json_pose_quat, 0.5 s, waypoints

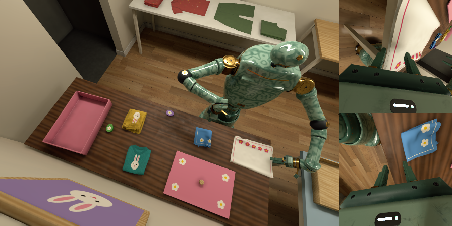R 374 -232 162, -1 0 -100, 100 -1 -1, 40. L 487 323 12, -1 -72 -69, 0 -69 72, 50. Base. Camera 883 -427 1124, -42 -9 -90, -31 95 5
{"right": {"position": [0.374, -0.232, 0.162], "rotation": [0.003, -0.710, -0.704, 0.003], "gripper": 0.040}, "left": {"position": [0.487, 0.323, 0.012], "rotation": [0.391, 0.920, -0.002, -0.006], "gripper": 0.050}, "base": [0.000, 0.000, 0.000]}

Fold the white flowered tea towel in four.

{"left": {"position": [0.488, 0.324, 0.012], "rotation": [0.389, 0.921, -0.002, -0.005], "gripper": 0.040}}
